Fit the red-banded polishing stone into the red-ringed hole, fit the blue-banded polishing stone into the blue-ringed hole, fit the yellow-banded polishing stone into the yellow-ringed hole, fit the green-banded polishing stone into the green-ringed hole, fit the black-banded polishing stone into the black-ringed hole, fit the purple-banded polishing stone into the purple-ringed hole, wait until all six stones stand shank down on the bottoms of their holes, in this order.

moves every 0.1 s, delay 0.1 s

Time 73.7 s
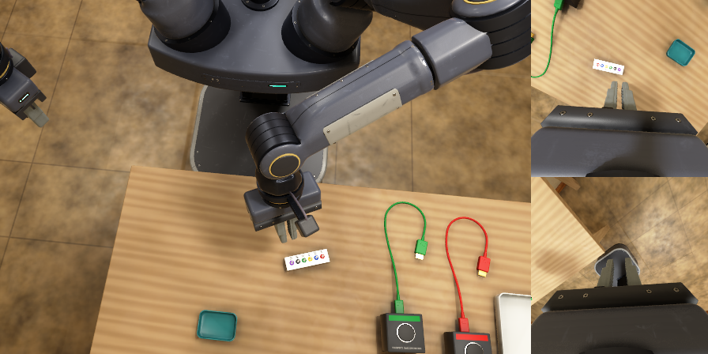C569 R409661338500600500419500559020e421578412 L511688296510595472406500466020e573610345

L499492505
hold
hold
hold
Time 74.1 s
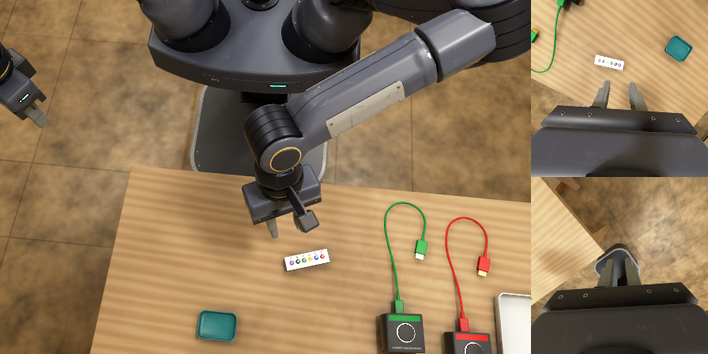C569 R409661338500600500419500559020e421579412 L511686297510596473406500466033e573609346

hold
hold
hold
hold
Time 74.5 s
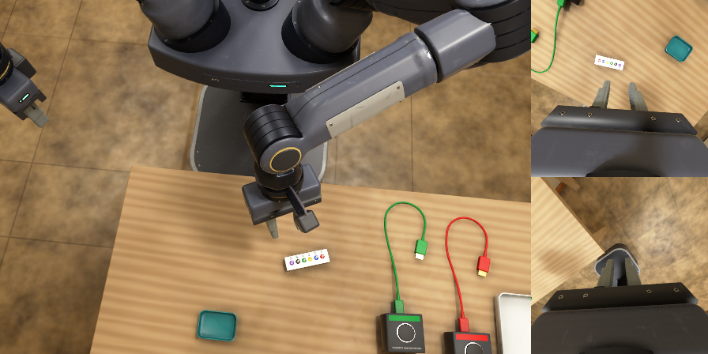C569 R409661338500600500419500559020e421579412 L511686297510596473406500466033e573609346

hold
hold
hold
hold
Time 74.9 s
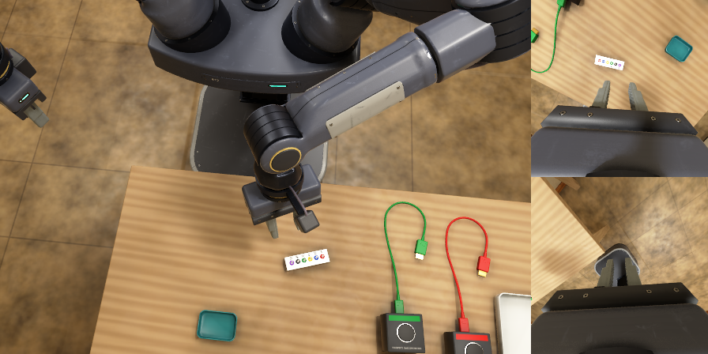C569 R409661338500600500419500559020e421579412 L511686297510596473406500466033e573609346

hold
hold
hold
hold
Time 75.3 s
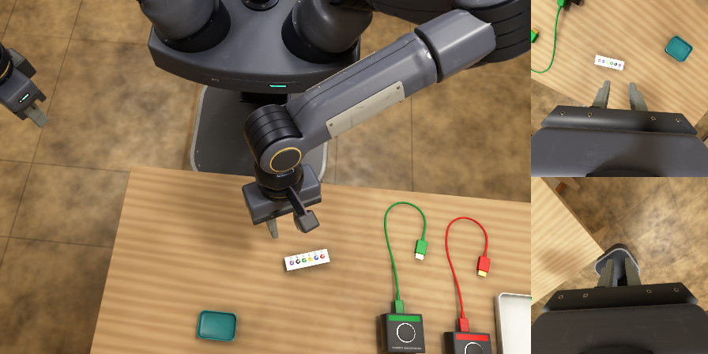C569 R409661338500600500419500559020e421579412 L511686297510596473406500466033e573609346

hold
hold
hold
hold
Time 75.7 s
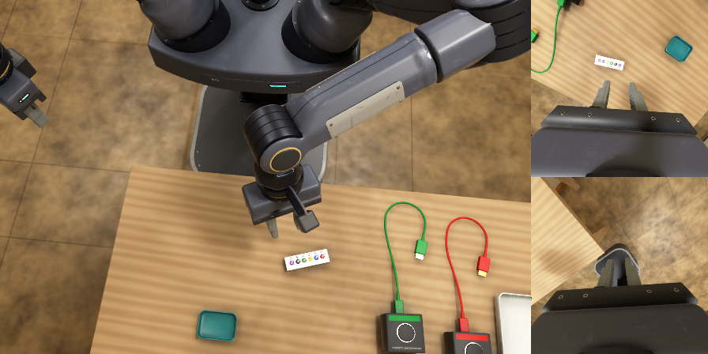C569 R409661338500600500419500559020e421579412 L511686297510596473406500466033e573609346

done
